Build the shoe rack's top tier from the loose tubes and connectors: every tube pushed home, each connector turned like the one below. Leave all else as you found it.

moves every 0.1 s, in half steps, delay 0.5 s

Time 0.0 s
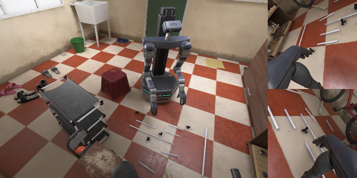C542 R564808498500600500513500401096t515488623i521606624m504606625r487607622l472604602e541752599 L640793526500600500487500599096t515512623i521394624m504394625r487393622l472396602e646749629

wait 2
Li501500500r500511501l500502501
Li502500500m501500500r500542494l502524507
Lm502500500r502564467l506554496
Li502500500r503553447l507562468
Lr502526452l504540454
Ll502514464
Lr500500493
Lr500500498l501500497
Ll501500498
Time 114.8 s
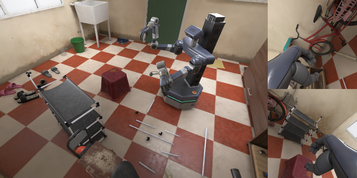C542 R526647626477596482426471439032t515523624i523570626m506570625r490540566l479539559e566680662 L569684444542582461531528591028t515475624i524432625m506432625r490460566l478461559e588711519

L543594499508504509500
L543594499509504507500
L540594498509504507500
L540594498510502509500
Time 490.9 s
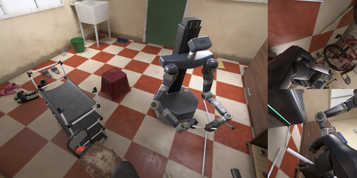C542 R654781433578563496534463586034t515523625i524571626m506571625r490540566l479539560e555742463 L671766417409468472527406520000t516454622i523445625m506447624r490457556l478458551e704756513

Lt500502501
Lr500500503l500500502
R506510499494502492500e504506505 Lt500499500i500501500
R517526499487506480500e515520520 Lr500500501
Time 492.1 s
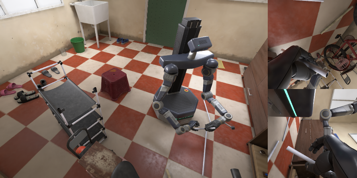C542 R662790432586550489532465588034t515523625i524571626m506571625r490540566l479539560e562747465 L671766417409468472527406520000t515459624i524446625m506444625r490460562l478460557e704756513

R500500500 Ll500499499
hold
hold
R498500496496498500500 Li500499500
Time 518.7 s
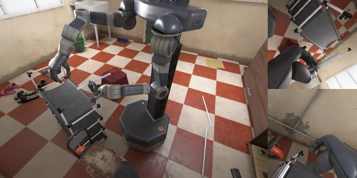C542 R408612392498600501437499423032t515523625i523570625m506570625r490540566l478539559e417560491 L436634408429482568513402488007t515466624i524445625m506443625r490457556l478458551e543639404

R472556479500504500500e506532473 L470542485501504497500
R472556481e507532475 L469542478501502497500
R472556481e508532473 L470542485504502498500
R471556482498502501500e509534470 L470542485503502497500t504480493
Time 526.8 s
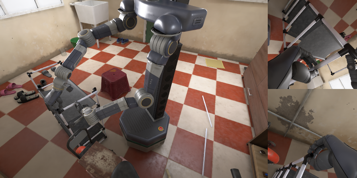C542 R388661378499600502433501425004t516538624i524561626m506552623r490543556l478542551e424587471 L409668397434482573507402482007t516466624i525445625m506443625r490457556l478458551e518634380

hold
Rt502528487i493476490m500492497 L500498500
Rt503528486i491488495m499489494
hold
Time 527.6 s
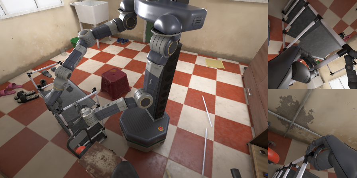C542 R388662379499600502433501425000t516541623i530555624m506552624r490543556l478542551e424587471 L408667396434482573507402482007t516466624i524444625m506443625r490457556l478458551e517633379

Rt502509496m502495498
Rt502512494i497490496m500493497
Rt502515492i497488495m500492496
Rt502517491i496486494m499491495
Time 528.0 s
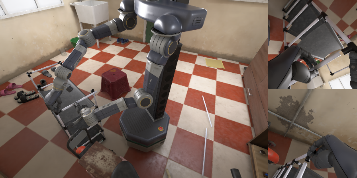C542 R388662379499600502433501425000t515551619i525553624m502548622r490543556l478542551e424587471 L408668396434482573507402482007t516466624i524444625m506443625r490457556l478458551e517633379

hold
hold
Rt503510495i498490496m502496498r499501498l500501499
Rt502500499i500495498m503500500l500501498
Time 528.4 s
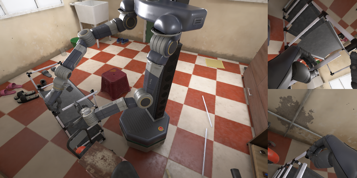C542 R388661378499600502433501425000t516552620i524554625m506549622r490543556l478542551e424586471 L408668396434482573507402482007t516466624i524444625m506443625r490457556l478458551e517633379

Rt500492502i501499500m503504502 Lt503480493
Rt499489503i500501501m501505502r500501500l500499500
Rt497490503r500499503l501498503
Rt497491503i500500501m500505503r500499502l501499502
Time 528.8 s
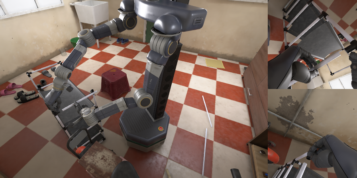C542 R388661378499600502433501425000t514554619i523553624m503546621r490543556l478542551e424586471 L408668396434482573507402482007t516466624i524444625m506443625r490457556l478458551e517633379

R503486503t497488503i500502500m500508503 L502498499497500499500
R504468505t497480504i501510501m500517504r500498506l501498505
R502460506497500499500t497474503i500515500m500521503r500497506l501499505 L504498498495500498500
R499460507497502497500t499480501i500515500m500517501r500498508l500498504 L504498498495502498500
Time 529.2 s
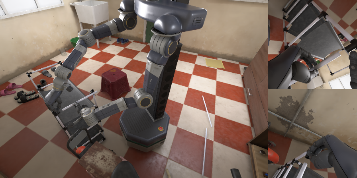C542 R388661379499600502433501425000t517551619i525555625m506547622r490544554l478543549e424586471 L408668396434482573507402482007t516466624i524444625m506443625r490457556l478458551e517633379

R496462511489502489500 L504498498497502497500
R492462512479504481500t501496501i499503500r500501503l500500502 L502498499497500497500
R488466512473504477500i499500500r500500502e493508544 L502496499495500498500
R486466513473504477500l501500502 L502498499495502498500
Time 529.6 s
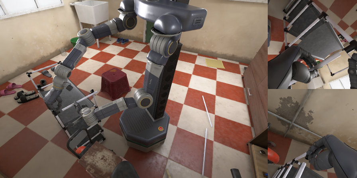C542 R388658379499600502433501425001t515541622i525558626m505554625r490542557l478541552e423585472 L408668396434483573507402483007t516466624i524444625m506443625r490457556l478458551e517633379

R484464513473506477500t500501500r500500501l500500502 L504498498495502498500
R486466513472506475500t500501500i499499499m501500499 L504498498497500497500
R486468513472504475500l500500501 L504498498497500497500
R486468513473504477500 L502498499495500498500
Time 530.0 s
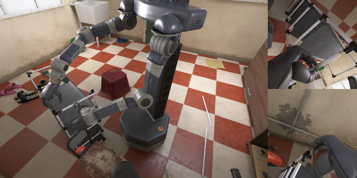C542 R387650380507600493432499427036t514521623i525572626m506571626r490540565l478540556e421584479 L408668395434487574504401486007t515466624i524444625m506443625r490457556l478458551e517633379

R486468513473504477500 L502496499495500498500
R486468513473504477500l501499501 L504496498497502497500
R488468512472504475500 L503498497497502497500
R488470512472506475500 L503498497495500498500
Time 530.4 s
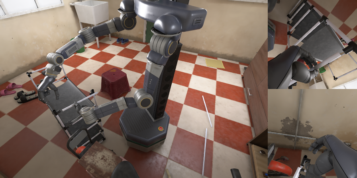C542 R384643382524593472429497430035t515522624i524571626m506571626r490540566l478540559e421588487 L409668395435491575502401490007t515466624i524444625m506443625r490457556l478458551e517633378

R486470513471506478500 L504498498495500498500
R486468513471504478500e508516499 L504498498497500497500
R488468512473504477500 L502496499497502497500
R489468509473504477500 L502496499495502498500
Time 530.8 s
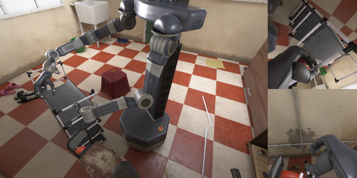C542 R382636383537582455427496432034t515522624i523571625m506571625r490540566l478540559e423595492 L409668394435494576500400493007t515466624i524444625m506443625r490457556l478458551e517633378

R491470508473504477500 L504498498495502498500
R491472508473504477500 L504500498497500497500
R489470511472506475500 L503498497497500497500
R489470511474506474500 L504496498495500498500
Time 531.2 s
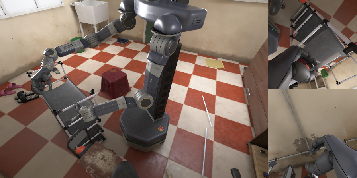C542 R379629385548562438423496436034t515522624i523571625m506571625r490540566l479539560e425600493 L409668394435498576498400496007t515466624i524444625m506443625r490457556l478458551e517633377

R489470509473504477500 L504496498495500498500t503480493i498511496
R491470508473504477500 L504498498497502497500
R494480507482504484500
R499492503
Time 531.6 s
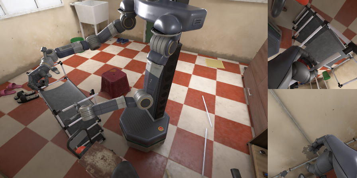C542 R375620387556536425420497440034t515522624i523571625m506571625r490540566l479539560e428603491 L410668393436502577496400500007t515466624i524444625m506443625r490457556l478458551e517632377

hold
Lt503482493
hold
Lt503482494
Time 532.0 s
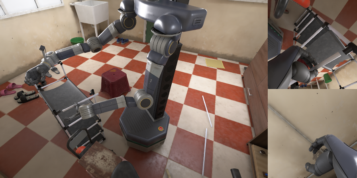C542 R373613388557509418418500443034t515522624i523571625m506571625r490540566l479539560e430606489 L410667393437506577494400503007t515466624i524444625m506443625r490457556l478458551e517632376

R504498500
Lt503481493
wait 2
L502498499
R504500498
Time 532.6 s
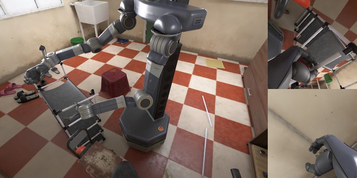C542 R372612389556505417417501444034t515522624i523571625m506571625r490540566l479539560e430607488 L410667393437506577493400503007t515466624i524444625m506443625r490457556l478458551e517632376

R504504498e496500495 Le499504494
R503510501e495504498
R502512504e497510497 Le499514494
R503514501e498514494 Le498516496
R503520501e498518494 Le498520496
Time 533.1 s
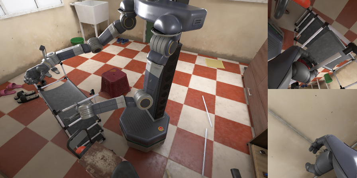C542 R372612388556505417417501444034t515522624i523571625m506571625r490540566l479539560e430607489 L410667392437506577493400503007t515466624i524445625m506443625r490457556l478458551e517632376

R503522501e498522494 Le498524496
R503526501e498526496 L503496501e498526494
R504528500e498528496 Le498528494
R503530501e498530496 Le495530493
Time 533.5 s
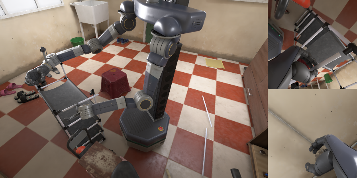C542 R372615388556505418417501444034t515522624i523571625m506571625r490540566l479539560e430608489 L410668392437506577493400503007t515466624i524445625m506443625r490457556l478458551e517634375

R503534501e498534494 Le494532492
R503536501e498536494 Le494534492
R503538501e498536494 Le492534492
R503538501e498536494 Le492534492
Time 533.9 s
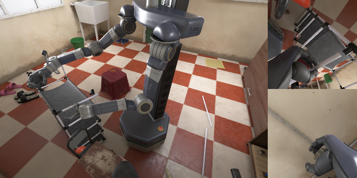C542 R372621388556505418417501444034t515522624i523571625m506571625r490540566l479539560e430614489 L410667392437506577493400503007t515466624i524445625m506443625r490457556l478458551e517639375

R503540501e499538494 Le492532491
R503542501e499538494 Le490532491
R503544501e499538494 Le490532491
R503544501e499536492 Le489532489
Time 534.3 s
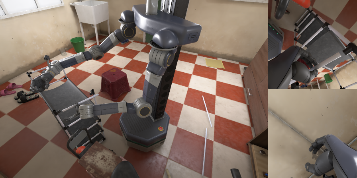C542 R372629388556505418417501444034t515522624i523571625m506571625r490540566l479539560e430622489 L410667392437507577493400503007t515466624i524445625m506443625r490457556l478458551e517646373

R503538501e498536494 Le489530489
R503534501e498536496 Le489530489
R503534501e498536496 Le486530488
R503536501e498536496 Le486530488
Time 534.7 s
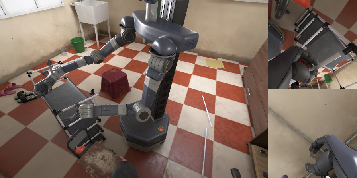C542 R372638388556505418417501444034t515522624i523571625m506571625r490540566l479539560e430630488 L410667392437507577493400503007t515466624i524445625m506443625r490457556l478458551e516654372

R503538501e498536494 Le486528488
R503538501e498536494 Le486528488
R503538501e498536496 Le485528489
R503536501e498536496 Le485528489
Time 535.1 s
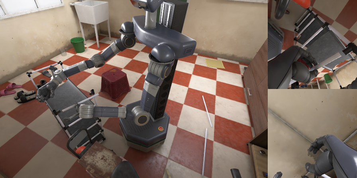C542 R372647388556505418417501444034t515522624i523571625m506571625r490540566l479539560e430639488 L410667392437507577493400503007t515466624i524445625m506443625r490457556l478458551e514661370

R503532501e498536496 Le484526487
R503530501e497536497 Le484524487
R503530501e497536499 L500500500e484524487
R501526502e497532499 Le485522489
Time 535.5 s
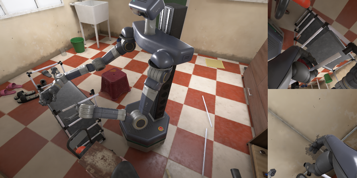C542 R372655388556505418417501444034t515522624i523571625m506571625r490540566l479539560e430648488 L410667392437506577493400503007t515466624i524445625m506443625r490457556l478458551e511667368

R503522501e497524497 Le488518492
R503518501e498518496 Le491512493
R503516501e498516494 L503500501e493510494
R503514501e498512494 Le494508496
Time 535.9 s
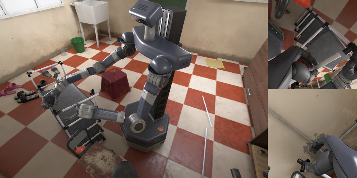C542 R372664388556505418417501444034t515522624i523571625m506571625r490540566l479539560e430656488 L410667392437506577493400503007t515466624i524445625m506443625r490457556l478458551e509673365

R503510501e498508494
R503506501e498504496
Re498502496
hold
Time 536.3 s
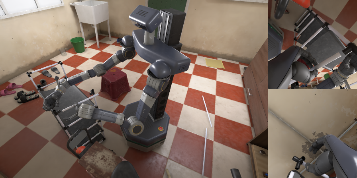C542 R372669388556505417417501444034t515522624i523571625m506571625r490540566l479539560e430662489 L410667392437506577493400503007t515466624i524445625m506443625r490457556l478458551e506677363

hold
R530502468496498502500
R552504439494496501500
R546504445
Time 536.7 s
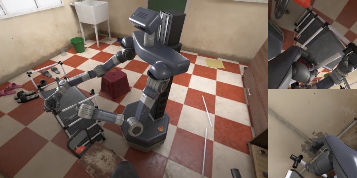C542 R372671388556505418417501444034t515522624i523571625m506571625r490540566l479539560e430665489 L410667392437506577493400503007t515466624i524445625m506443625r490457556l478458551e505679363

R526500469
R516500480
R514500483
R511500489
hold
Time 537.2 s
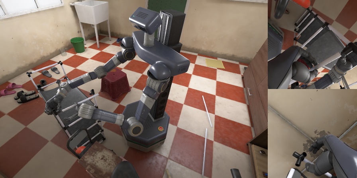C542 R376671384557504418418500443034t515522624i523571625m506571625r490540566l479539560e432667486 L410667393437506577493400503007t515466624i524445625m506443625r490457556l478458551e505679363

hold
hold
hold
hold
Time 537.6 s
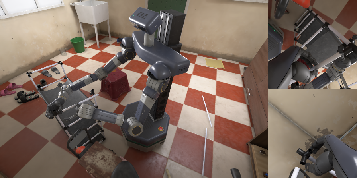C542 R382672376558503418418499442034t515522624i523571625m506571625r490540566l479539560e433669483 L410667392437506577494400503007t515466624i524445625m506443625r490457556l478458551e505679363

R501498502
hold
R501498502
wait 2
Rt500504500i500495500m500496500
hold
Rt500504500i500495500m500496500
Rt500504500i500495500m500496500
Ri500495500m500496500
Rt500503500i500495500m500496500
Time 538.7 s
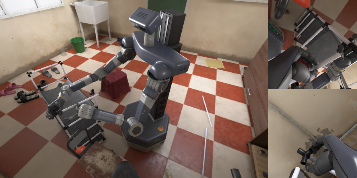C542 R382672376558503418418499442034t515522624i523571625m506571625r490540566l479539560e433669483 L410668392437506577494400503007t515466624i524445625m506443625r490457556l478458551e505679363

Rt500503500i500495500m500496500
Rt500504500i500495500m500496500
Rt500504500i500496500m500496500
Rt500504500i500497500m500496500
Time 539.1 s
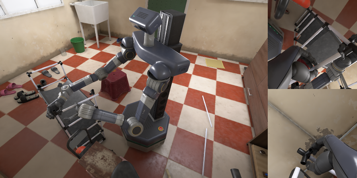C542 R382672376558503418418499442026t515526624i523566625m506567625r490540566l479539560e433669483 L410668392437506577494400503007t515466624i524445625m506443625r490457556l478458551e505679363

Rt500499500i500499499m500496500
Rt501513496i499492497m499495498r500500498l500500499
Rt503526489i497486494m499490494r500500497l500500497
Rt504533485i497483493m499488493l501500497
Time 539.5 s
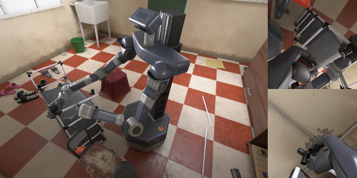C542 R382672376558503418418499442017t515529624i523560626m506562625r490540566l479539560e433669483 L410668392437506577494400503007t515466624i524445625m506443625r490457556l478458551e505679363

Ri497483493r500500497
Rt504531486i496481492m499487494r500500497l501501497
hold
Rt504529487i496482492m500489494r500500497
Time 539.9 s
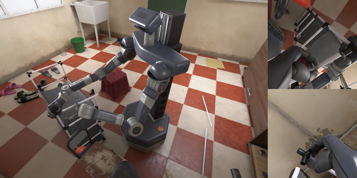C542 R382672376558503418418499442012t515531624i524558626m506557625r490540566l479539560e433669483 L410668392437506577494400503007t515466624i524445625m506443625r490457556l478458551e505679363

Rt504527488r500500497l500500498
Rt503525489i503485493m500490494l500500498
Rt500518493i501488495m499493496r500501497l500500498
Rt499517494i500490496m499494497l500501498
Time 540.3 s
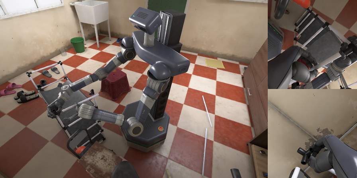C542 R382672376558503418418499442007t515535623i525557625m506556623r490540563l479539557e433669483 L410668392437506577493400503007t515466624i524445625m506443625r490457556l478458551e505679363

Ri498488496
Rt500520492i498487495m499493497r500501499
Rt501523491i498486494m499492496l500501499
Rr500501499
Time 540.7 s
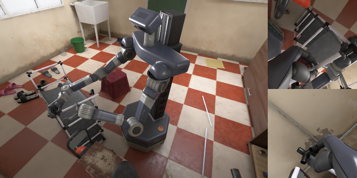C542 R382672376558503418418499442006t516535623i521556625m507556624r490540559l479540554e433669483 L410668392437506577493400503007t515466624i524445625m506443625r490457556l478458551e505679363

Rr499501499
Rr499501499
hold
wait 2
R503496501
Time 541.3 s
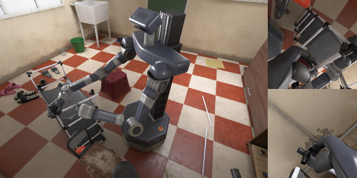C542 R382672376558503418418500442007t516534623i524557625m507556623r490542556l478542551e433669483 L410668392437506577493400503007t515466624i524445625m506443625r490457556l478458551e505679363

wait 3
R506496504 L505498507498498501500
R509496507 L508498509
R513498510 L511498511500498500500
R513498510498498501500 L511500511
R512498508 L510500513500498500500
R511498506500498500500 L509498511500496500500
R512498508e498500512 L509498511
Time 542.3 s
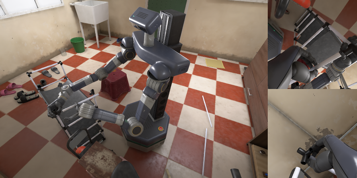C542 R383672376558503418418500442007t516534623i524557625m507556623r490542556l478542551e433669484 L410668393436507577494400503007t515466624i524445625m506443625r490457556l478458551e506679363

R512498508t500523490i497486494r500501500 L511498511500498500500
R512498508 L512498512500498500500
R512498508500498500500 L509500511500498500500
R511498511t501524491i498485494 L509500511500498500500
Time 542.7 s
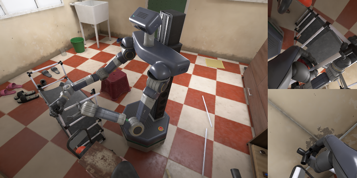C542 R385672377558503419419499442007t515534623i524556625m507556623r490542556l478542551e434671486 L412668395435507576493400503007t515466624i524445625m506443625r490457556l478458551e507681364

R512498508t501524490m499491496 L509498511500498500500
R512498508 L509498511500498500500
R512498508499498503500 L511498511500498500500
R512498508t501523491 L511498511500498500500
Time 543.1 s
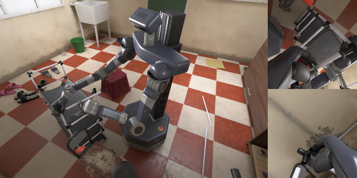C542 R387672379559503419419499441007t515535623i523557625m507556624r490543556l478542551e435672489 L414667397434507574493400503007t515466624i524445625m506443625r490457556l478458551e508682366

R512498508500498500500 L509498511500496500500
R512500508 L509500511
R512498508t501522491i496486494m499492496 L509500511500498500500
R510498509498498501500 L509498511
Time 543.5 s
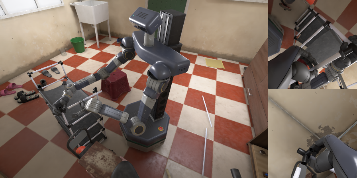C542 R389672381560503420420500440007t515535623i525557625m507557624r490543556l478542551e436673491 L416668400432507573493400503007t515466624i524445625m506443625r490457556l478458551e510684367

R510498509 L509498511500498500500
hold
L503500503
R503498501
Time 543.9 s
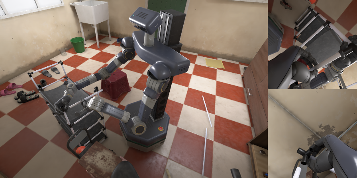C542 R392672382561503420420500439007t515535623i525557625m506557624r490543556l478542551e437675493 L417668402431507572493400503007t515466624i524445625m506443625r490457556l478458551e511685368

hold
Ri497484493
hold
R500498500500504500500 L497498499
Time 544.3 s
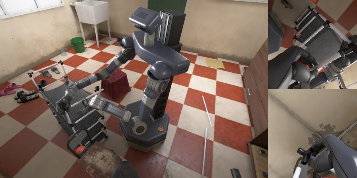C542 R393672383561503421421499439007t515535623i524557626m506557624r490543556l478542551e438676494 L419668404430507571493400503007t515466624i524445625m506443625r490457556l478458551e512686369

R499498498500510500500 L493498499
R499498498500512500500 L490496498502502499500
R499498498500512500500 L490496498
R499500498500512500500 L490498498
R501498497500510500500 L492498497502500499500
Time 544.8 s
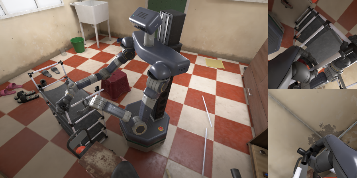C542 R393672383561503421421499439007t515535623i524557625m506557624r490543556l478542551e438676494 L419668404430507571493400502007t515466624i524445625m506443625r490457556l478458551e512686370

L495498498t504481493m499506497
hold
R501498502498502501500
hold
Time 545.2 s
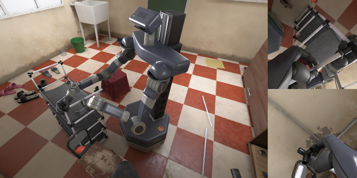C542 R393672382554503416416499446007t515535623i524557625m506557624r490543556l478542551e440678496 L417667403431507572492400502007t515466624i524445625m506443625r490457556l478458551e510685369

Li497512495
hold
L502498499
R504496498503502501500 L504498498498498501500
